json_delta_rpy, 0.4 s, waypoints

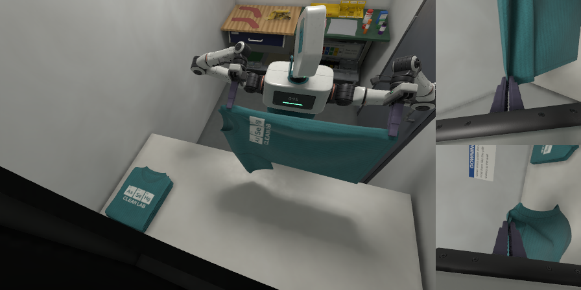R 390 -258 537, 86 0 -50, -50 1 -86, 4. L 394 357 536, 87 0 -50, -50 0 -87, 4. Base. Camera 1039 -7 1218, -52 -28 -81, -33 94 -11

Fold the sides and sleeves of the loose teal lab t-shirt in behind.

{"right": {"position": {"x": 13.2, "y": 0.0, "z": -36.7}, "rotation": {"roll": -0.3, "pitch": -0.1, "yaw": -0.2}, "grip": 0.01}, "left": {"position": {"x": 13.1, "y": 0.5, "z": -36.3}, "rotation": {"roll": 0.0, "pitch": -0.1, "yaw": 0.0}, "grip": 0.01}}
